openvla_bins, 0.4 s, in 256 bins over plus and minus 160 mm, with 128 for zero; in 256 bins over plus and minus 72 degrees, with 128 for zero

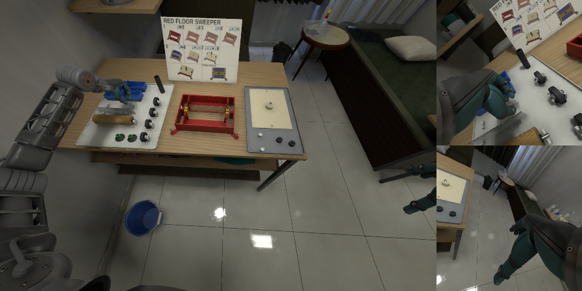R 480 107 361, 0 49 87, 58 -71 40, 96, tips 15 -12 123, 21 106 124, 4 106 125, -13 107 122. L -438 -220 696, 0 46 89, -7 88 -46, 17, tips 15 -31 124, 24 -63 125, 6 -63 125, -10 -40 66. Base. Head 19 61. Camera 1445, 0 -48 -88

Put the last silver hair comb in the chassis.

128 128 128 128 128 128 255 128 128 128 128 128 128 128 128 128 128 128 128 66 136 140 127 128 128 44 128 128 128 128 128 128 128 128 128 128 128 128 128 128 128 128 128
